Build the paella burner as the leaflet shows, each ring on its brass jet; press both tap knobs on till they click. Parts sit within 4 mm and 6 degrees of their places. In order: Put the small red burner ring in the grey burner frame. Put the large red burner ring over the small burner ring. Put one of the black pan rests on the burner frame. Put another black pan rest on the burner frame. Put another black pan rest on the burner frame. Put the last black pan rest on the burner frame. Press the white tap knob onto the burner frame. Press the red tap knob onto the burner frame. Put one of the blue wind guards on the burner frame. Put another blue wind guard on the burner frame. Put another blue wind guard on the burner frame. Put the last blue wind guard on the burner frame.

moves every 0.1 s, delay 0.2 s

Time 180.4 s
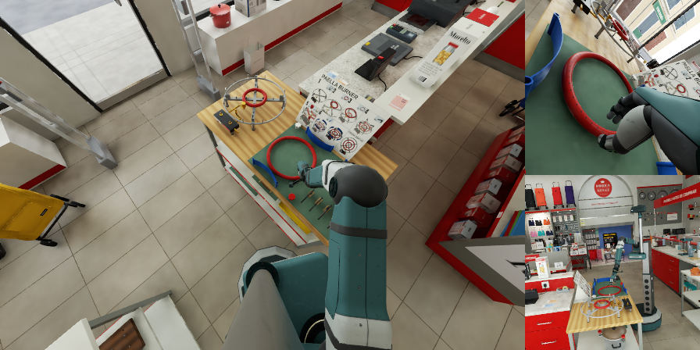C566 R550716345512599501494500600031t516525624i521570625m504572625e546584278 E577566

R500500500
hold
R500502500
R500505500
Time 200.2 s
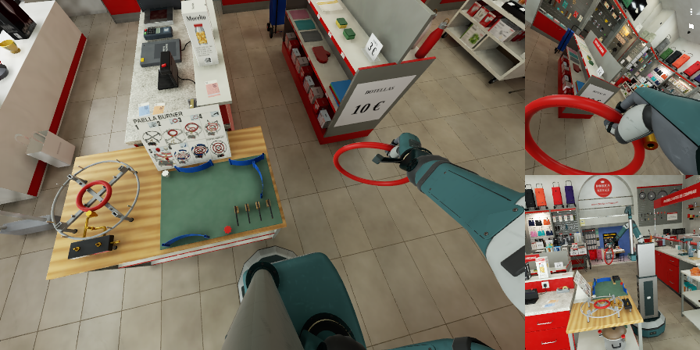C566 R606630327511597524550474583000t514549620i520554624m503547621e557534227 E577566

B445500499
Rm501494497 B443500500
Rm498496498 B441500500
R500498499 B439500500
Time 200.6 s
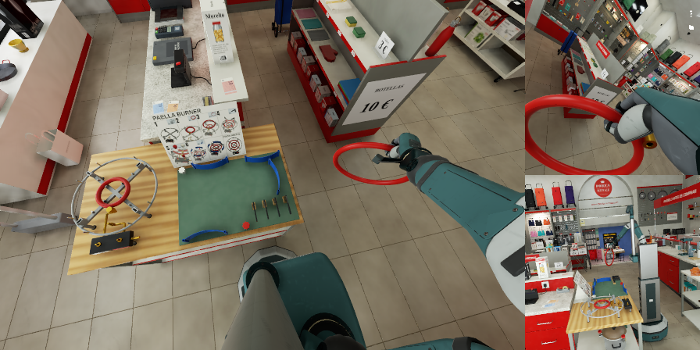C566 R606630327511597524550474583000t517548620i521555625m507548621e557534228 E577566

Rm499495498 B437500500
Rm500495497 B435500500
B433500499
Rm501495497 B431500499
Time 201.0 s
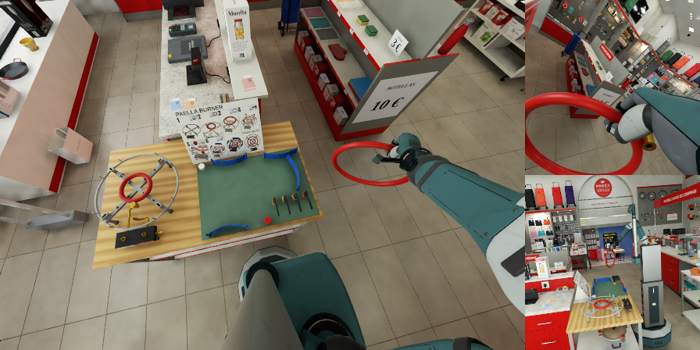C566 R605630327511597524550474583000t515549620i520555625m504547622e558534228 E577566

B430500499
B428500500
B427500500
B426500500
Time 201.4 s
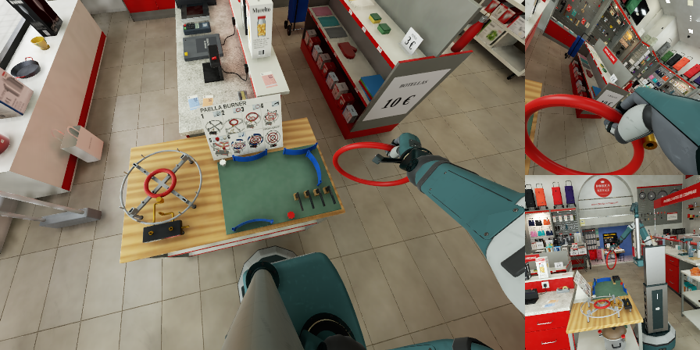C566 R606630327511597524550474583000t515549620i520555625m504547621e554534227 E577566

B426500500
B425500500
B425500499
Rt504523488 B424500499
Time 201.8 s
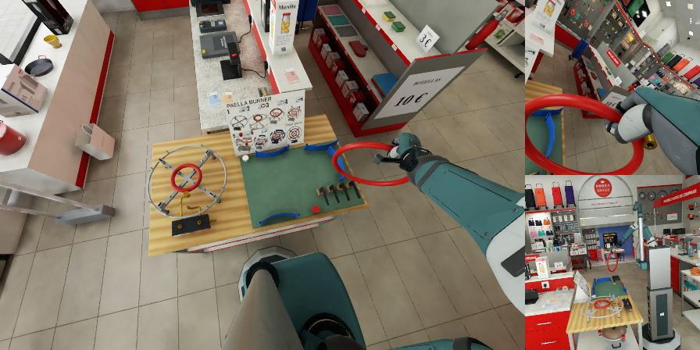C566 R606630327511597524550474583000t515549620i520555625m504547621e554534227 E577566

B424500499
Rm501494497 B424500500
B425500500
Rt504523487 B425500500
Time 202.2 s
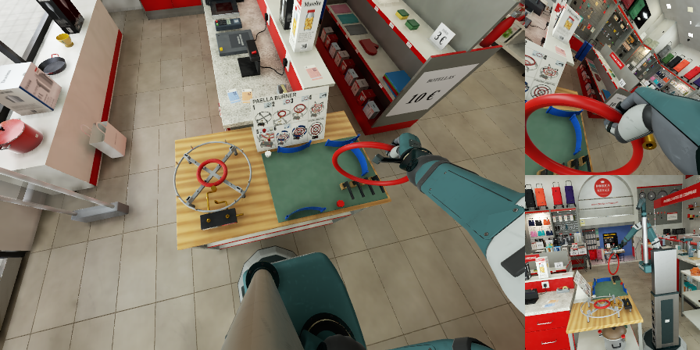C566 R606630327511597524550474583000t515549620i520555625m504548621e558534228 E577566

B426500499
Rm499494496 B427500500
B427500500
B430500500
